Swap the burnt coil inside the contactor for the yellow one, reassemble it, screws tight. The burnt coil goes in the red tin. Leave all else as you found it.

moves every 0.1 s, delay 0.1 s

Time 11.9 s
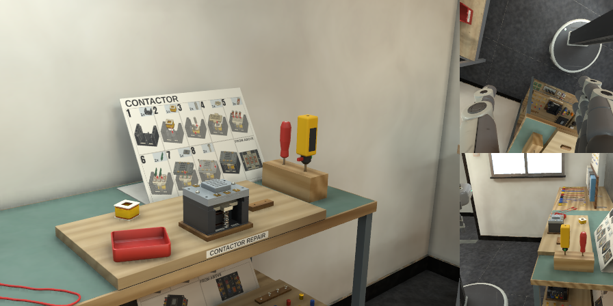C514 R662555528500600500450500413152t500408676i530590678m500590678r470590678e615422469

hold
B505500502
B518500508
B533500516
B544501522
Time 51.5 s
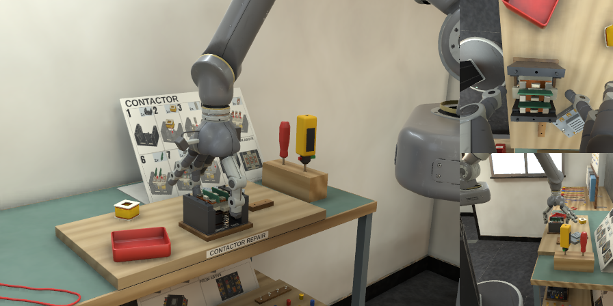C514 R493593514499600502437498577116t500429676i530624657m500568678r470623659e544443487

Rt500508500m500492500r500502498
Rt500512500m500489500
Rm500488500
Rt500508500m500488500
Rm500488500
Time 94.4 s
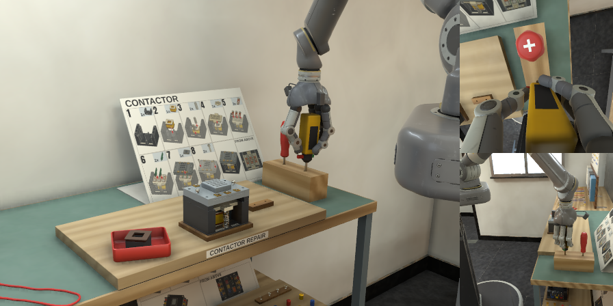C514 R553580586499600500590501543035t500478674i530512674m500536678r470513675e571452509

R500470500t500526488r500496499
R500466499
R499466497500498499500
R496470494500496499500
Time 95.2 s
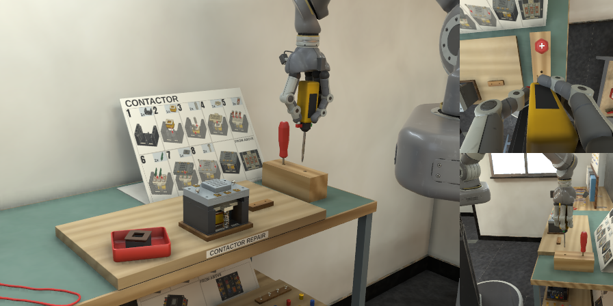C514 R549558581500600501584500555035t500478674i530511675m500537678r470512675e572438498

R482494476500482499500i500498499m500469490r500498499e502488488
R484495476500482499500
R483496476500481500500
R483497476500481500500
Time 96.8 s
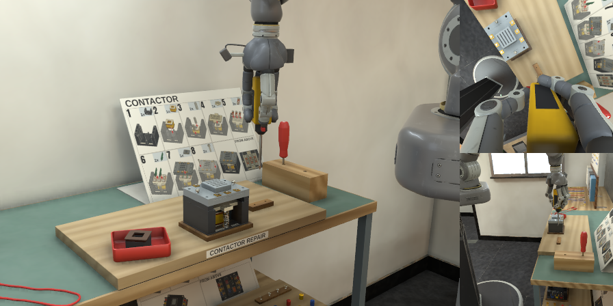C514 R519552539498600502484498599035t500478674i530512675m500537678r470512675e571422478

R484496476500482500500e501497494
R484497476500482500500e501497495
R484497477501482500500e499497494
R484497477501482500500
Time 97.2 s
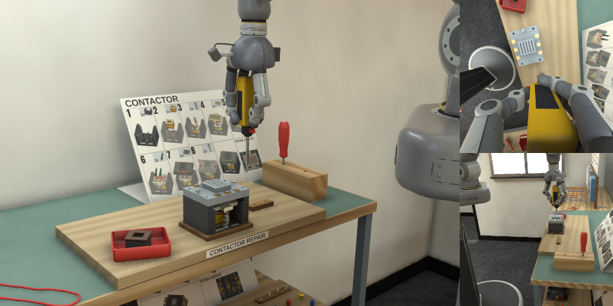C514 R511550528498600502457497590035t500478674i530512675m500537678r470512675e571421475

R486496480500485500500
R491497486500490500500
R496499493499495500500i500499500m500468489
R499499498
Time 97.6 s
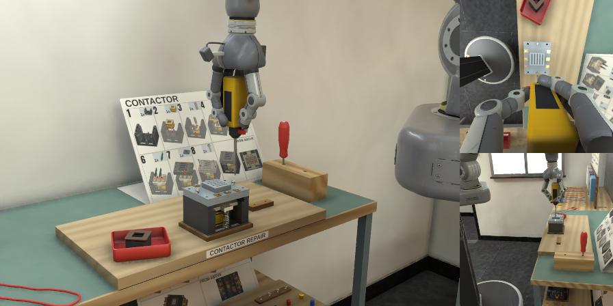C514 R505549520498600503438496578035t500478674i530512675m500537678r470512675e570420472

R500499501500500501500
hold
hold
hold
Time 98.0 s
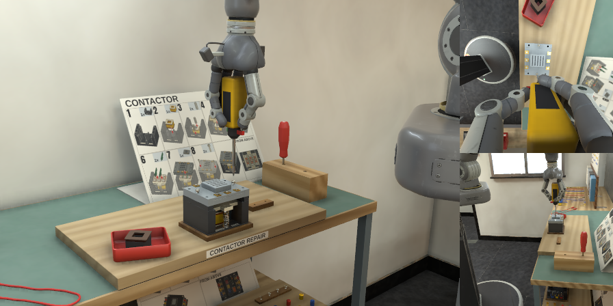C514 R505550520497600502437496578035t500479674i530512675m500537678r470512675e570420472

R500503500
R501507499
R501510499
R500512501
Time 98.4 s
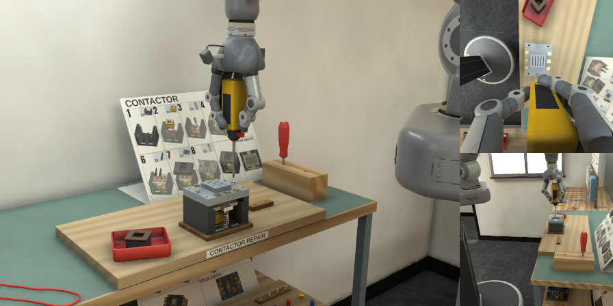C514 R505551519497600502437497578035t500479674i530512675m500537678r470512675e570420473

R500512501
R501513500
R500510500t500526488i500493497m500477495r500493497
R500508501
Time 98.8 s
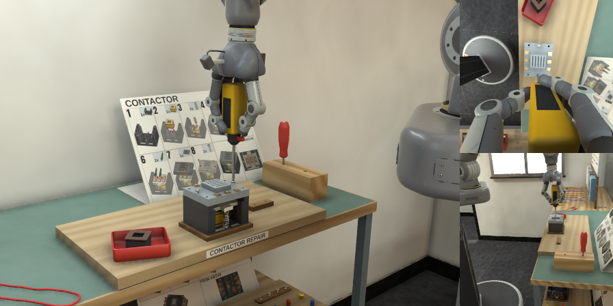C514 R505553519497600502437496578035t500479674i530512675m500538678r470512675e569421474

R500507501
R500506500
hold
hold
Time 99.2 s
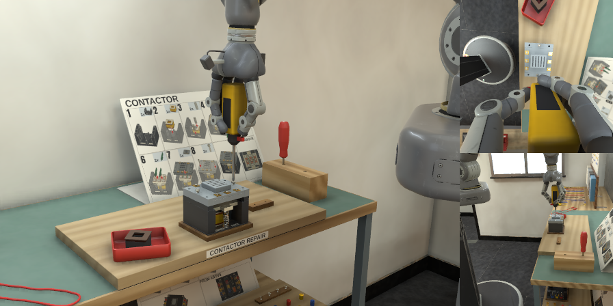C514 R505553519497600502437496578035t500480674i530511675m500538678r470511674e569421474

R500506501
hold
hold
hold
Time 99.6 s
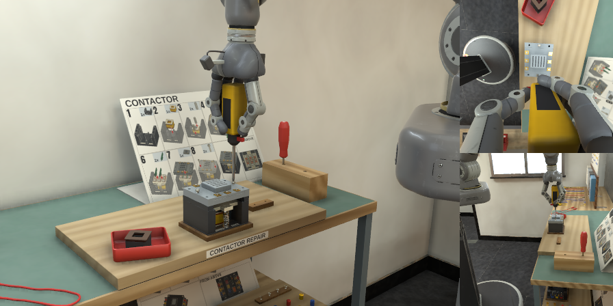C514 R505554519497600502437496578035t500480674i530510675m500538678r470511674e569421474

hold
R500506501
hold
R500506500
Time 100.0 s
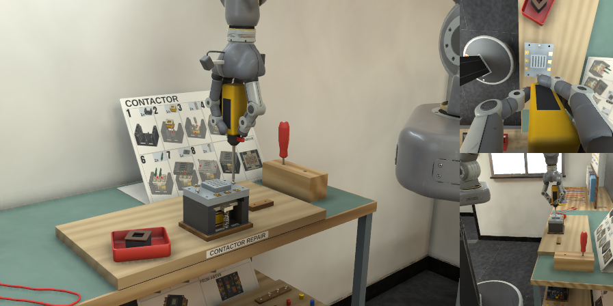C514 R505554519497600502437497578035t500480674i530510675m500538678r470511674e569421474

hold
hold
R500506501
hold
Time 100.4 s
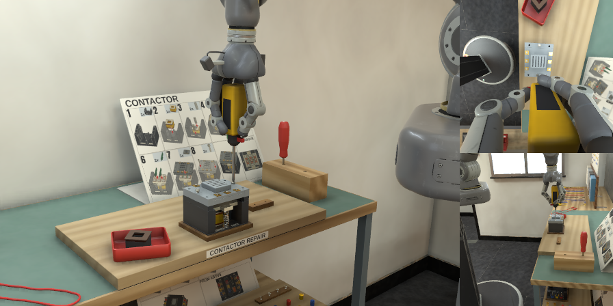C514 R505554519497600502437496578035t500480674i530510675m500538678r470511674e569421474

R500506501
hold
hold
R500506500
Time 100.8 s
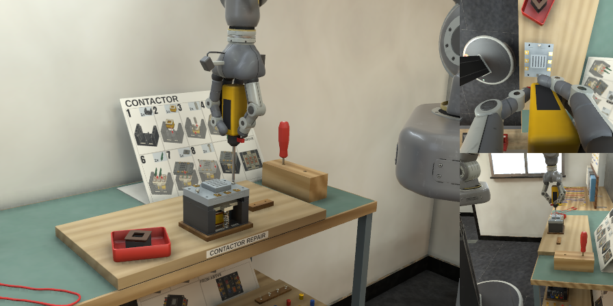C514 R505554519497600502437496578035t500480674i530510675m500538678r470511674e569421474

hold
R500506501
hold
R500506501
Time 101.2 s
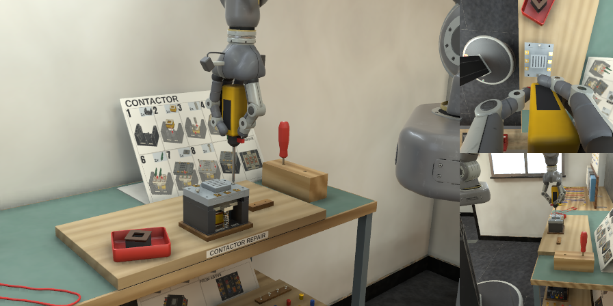C514 R505554519497600502437496578035t500480674i530510675m500538678r470511674e569421474

hold
R500506500
hold
hold
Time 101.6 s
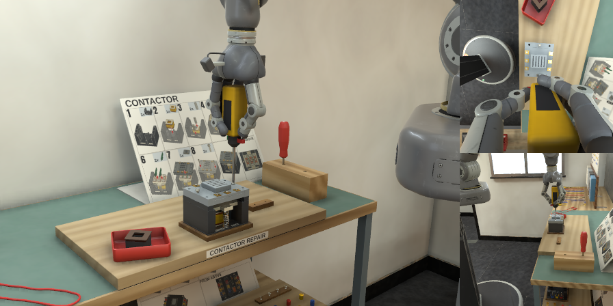C514 R505554519497600502437496577035t500480674i530510674m500538678r470511674e569421475

R499507501
hold
R499506501
hold
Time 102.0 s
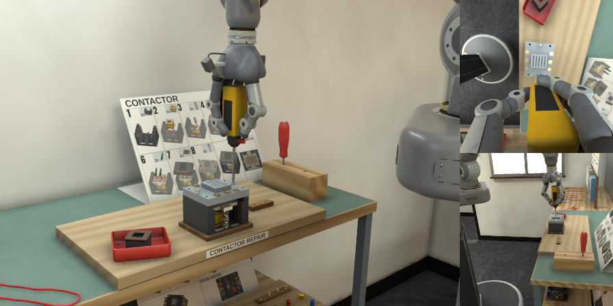C514 R505555519497600503435496576035t500480674i530509674m500538678r470510674e569421474

hold
hold
hold
R499505501500500500500
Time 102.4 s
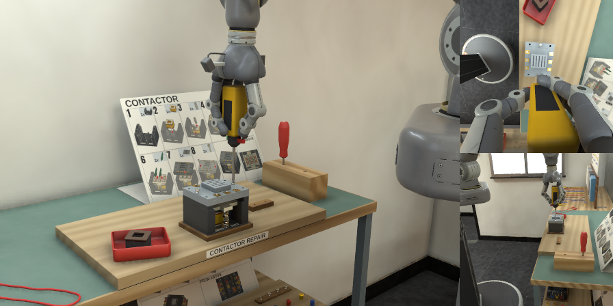C514 R505554519497600502435496576035t500480674i530509674m500538678r470510674e569421475

R499504501500498500500
R499503500500498500500
R499502500500497500500
R500501501500497500500
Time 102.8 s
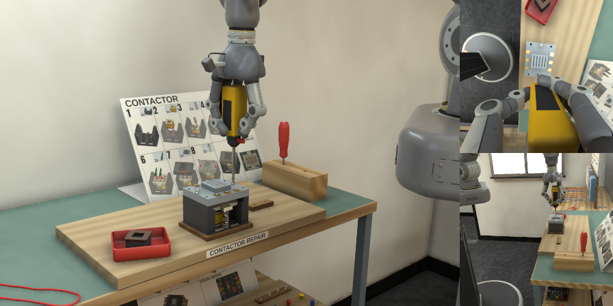C514 R505554519497600502433497574035t500480674i530510674m500538678r470509674e569422475

R500500501500498500500
R500497500500498500500
R500495500
R500492500
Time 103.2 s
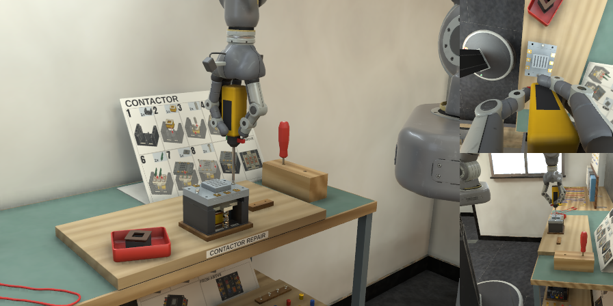C514 R505554519498600501430497571035t500480674i530510674m500538678r470509674e569422475

R499489499
R496486497501501500500
R492485493
R485490487500503500500
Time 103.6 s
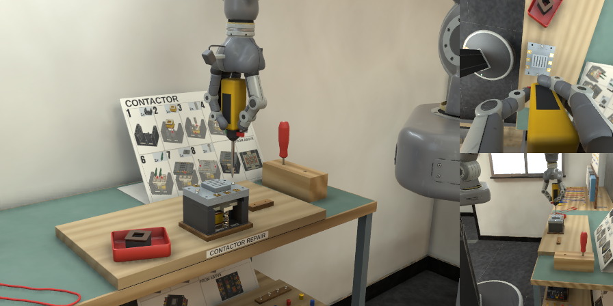C514 R504550519497600502430497571035t500480674i530510674m500538678r470509674e570420472

R478497481500504500500
R472502477501505500500
R469504474501505500500
R474505477501504500500
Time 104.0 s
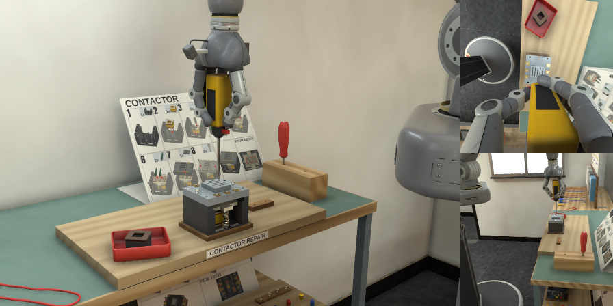C514 R495548511498600503434496575035t500480674i530510674m500538678r470509674e566420470

R481505483501503500500t500525488r500497499
R490502491500502501500
R497499497
hold
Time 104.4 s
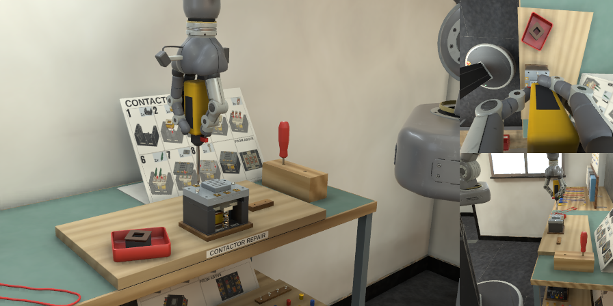C514 R486550504498600504438496578035t500480674i530510674m500538678r470510674e559422469

hold
R500500500
R500503499
R500505498
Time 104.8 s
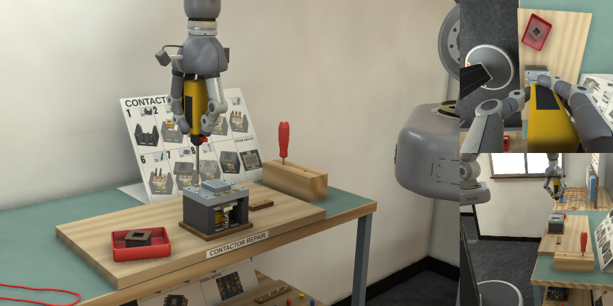C514 R486550504498600504438496578035t500480674i530510674m500538678r470510674e560422469

R500507498
R500508499
R500508500
R500509500
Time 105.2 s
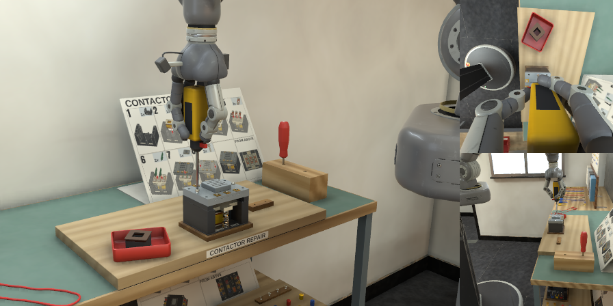C514 R486553503498600504438496578035t500480674i530510674m500538678r470510674e558423470

hold
R500507501
R500506501
hold
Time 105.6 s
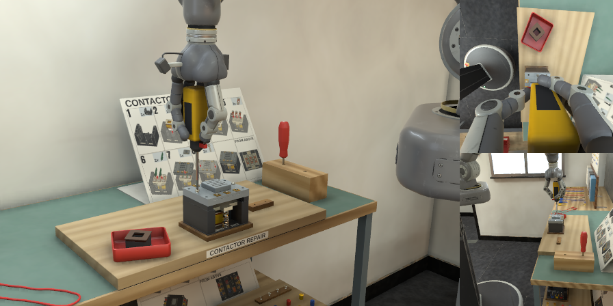C514 R486553503498600504438495578035t500480674i530510674m500538678r470509674e558423470

hold
hold
hold
R500506500
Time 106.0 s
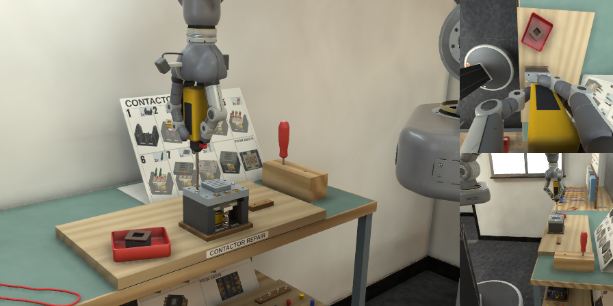C514 R486553503498600504438496578035t500480674i530510674m500538678r470509674e558423470

hold
hold
hold
R501506500
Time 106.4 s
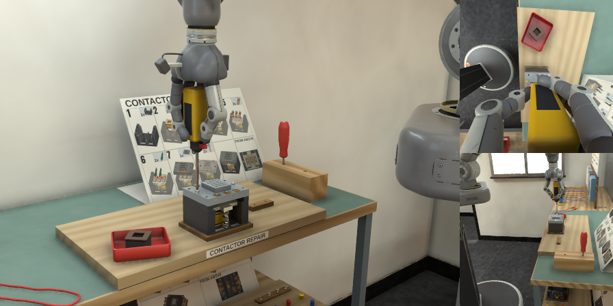C514 R486554503498600504438496578035t500480674i530510674m500538678r470509674e558423470

hold
R500506500
hold
R500506501
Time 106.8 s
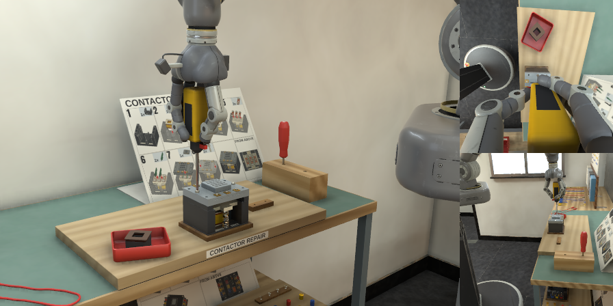C514 R486554503498600504438495578035t500480674i530510674m500538678r470509674e558423470

hold
hold
R500506500
hold
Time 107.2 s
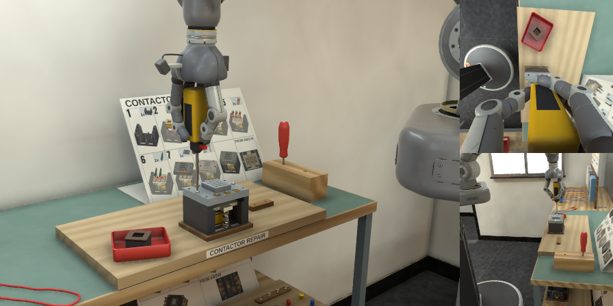C514 R486554503498600504438496578035t500480674i530510674m500538678r470509674e558423470

hold
R500506500
hold
hold
